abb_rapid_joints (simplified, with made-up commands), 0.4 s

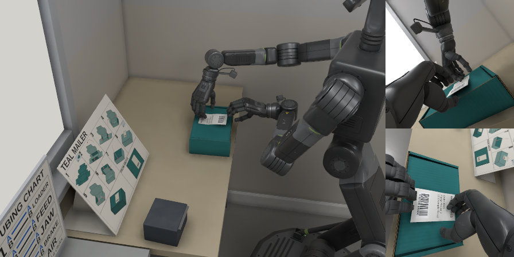R joints 65 8 -65 54 73 -75 -45, 544 -19 917, -3 -25 -97, 12 96 -25, 45, tips 15 17 124, 21 77 125, 4 77 125, -12 77 122, -27 79 109. L joints 26 -2 -78 86 -61 -101 87, 434 -36 924, 69 29 -67, -62 -25 -75, 32, tips 15 -23 124, 21 -70 125, 4 -70 125, -13 -70 122, -27 -72 109. Torso joints 385. Base. Camera -158 1295 1901, 41 -70 -59, -86 -51 1
T_ROB_R: MoveAbsJ [65.1,8.4,-64.9,54.4,73.4,-75.1,-44.8], v10, fine, tool0;
T_ROB_R: g_MoveTo 45.4;
T_ROB_R: Set_thumb [14.8,16.7,124.2];
T_ROB_R: Set_index [20.7,76.7,125.3];
T_ROB_R: Set_middle [3.8,77.4,125.3];
T_ROB_R: Set_ring [-12.3,77.1,121.7];
T_ROB_R: Set_little [-27.2,79.3,109.0];
T_ROB_L: MoveAbsJ [26.4,-2.3,-77.6,85.8,-60.6,-101.0,86.7], v10, fine, tool0;
T_ROB_L: g_MoveTo 32.0;
T_ROB_L: Set_thumb [15.0,-23.0,124.0];
T_ROB_L: Set_index [21.5,-70.0,125.2];
T_ROB_L: Set_middle [4.0,-70.0,125.0];
T_ROB_L: Set_ring [-12.5,-70.5,121.6];
T_ROB_L: Set_little [-27.4,-72.2,109.4];
Set_torso [384.8];
Set_base [0.0,0.0,0.0];

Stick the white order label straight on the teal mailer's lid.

T_ROB_R: MoveAbsJ [64.8,8.1,-65.4,53.7,73.0,-74.9,-44.9], v10, fine, tool0;
T_ROB_R: g_MoveTo 52.9;
T_ROB_R: Set_thumb [14.7,16.5,124.2];
T_ROB_R: Set_index [21.7,88.7,125.3];
T_ROB_R: Set_middle [3.1,80.1,126.1];
T_ROB_R: Set_ring [-12.3,76.9,121.7];
T_ROB_L: MoveAbsJ [25.5,-4.0,-84.3,82.3,-59.9,-106.4,92.3], v150, fine, tool0;
T_ROB_L: g_MoveTo 31.8;
T_ROB_L: Set_thumb [14.8,-23.8,123.8];
T_ROB_L: Set_index [21.4,-70.1,125.2];
T_ROB_L: Set_middle [4.0,-70.1,125.0];
T_ROB_L: Set_ring [-12.8,-69.8,121.8];
T_ROB_L: Set_little [-27.5,-72.4,109.4];
Set_base [0.0,0.1,0.0];
